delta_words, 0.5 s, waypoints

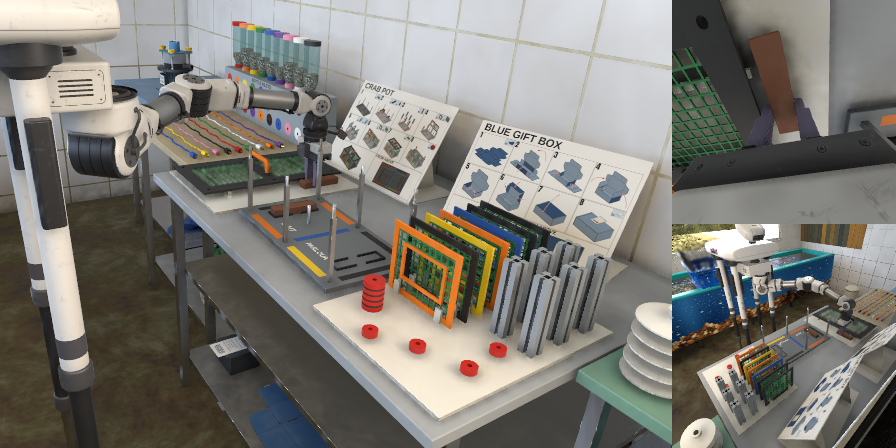R -31 577 1602, 0 100 0, 58 0 -82, 30. Base. Camera 1405, 3 41 91, 100 -6 0

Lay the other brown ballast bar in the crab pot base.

R right 3 up 140 near 16 tipaway 0 close 30 B500500500
